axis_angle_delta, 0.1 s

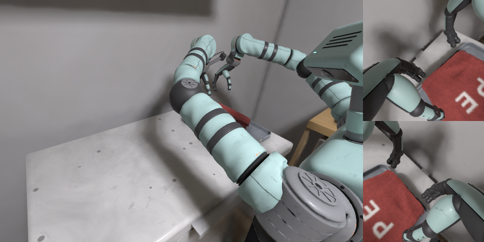R 620 -151 153, -37 16 -92, 93 12 -35, 65, tips 12 0 105, 18 78 105, 3 78 105. L 623 -38 152, -37 -15 -92, -92 16 35, 65, tips 12 0 105, 18 -78 105, 3 -78 105. Base. Camera 104 496 447, 67 -54 -51, -60 -80 5

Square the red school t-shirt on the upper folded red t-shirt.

right position: -0.8 -0.1 -0.7; rotation: 0.06 -0.98 -0.19 2.6; gripper: 6.8; thumb: 0.0 -0.2 0.0; index: 0.0 0.2 0.0; middle: 0.0 0.2 0.0
left position: -0.8 0.1 -0.6; rotation: -0.09 -1.00 -0.01 2.8; gripper: 6.9; thumb: 0.0 0.2 0.0; index: 0.0 -0.3 0.0; middle: 0.0 -0.3 0.0
